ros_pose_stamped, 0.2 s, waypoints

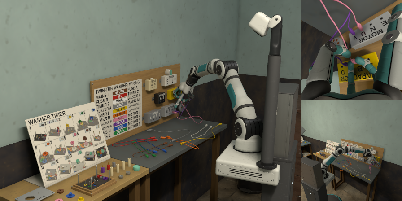R 637 -538 160, 55 -26 -79, 81 -5 58, 16, tips 0 -17 133, 113 -37 129, 11 11 131, -11 11 131, -111 -36 131. Base. Camera -268 1810 721, 42 -88 -22, -90 -43 0
pose: {position: {x: 0.6374, y: -0.5381, z: 0.1600}, orientation: {x: 0.711, y: 0.625, z: 0.129, w: 0.293}}
gripper: {position: 0.0160}
thumb: {thumb_x: 0.0000, thumb_y: -0.0167, thumb_z: 0.1325}
index: {index_x: 0.1129, index_y: -0.0368, index_z: 0.1291}
middle: {middle_x: 0.0109, middle_y: 0.0114, middle_z: 0.1315}
ring: {ring_x: -0.0108, ring_y: 0.0112, ring_z: 0.1313}
little: {little_x: -0.1110, little_y: -0.0359, little_z: 0.1309}
base: {forward: 0.0000, left: 0.0000, turn_left: 0.000}

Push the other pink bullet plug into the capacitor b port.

pose: {position: {x: 0.6441, y: -0.5376, z: 0.1631}, orientation: {x: 0.700, y: 0.623, z: 0.157, w: 0.313}}
gripper: {position: 0.0218}
thumb: {thumb_x: 0.0000, thumb_y: -0.0173, thumb_z: 0.1330}
index: {index_x: 0.1130, index_y: -0.0369, index_z: 0.1293}
middle: {middle_x: -0.0081, middle_y: 0.0188, middle_z: 0.1259}
ring: {ring_x: 0.0082, ring_y: 0.0155, ring_z: 0.1248}
little: {little_x: -0.1138, little_y: -0.0368, little_z: 0.1280}
base: {forward: 0.0001, left: 0.0000, turn_left: 0.000}
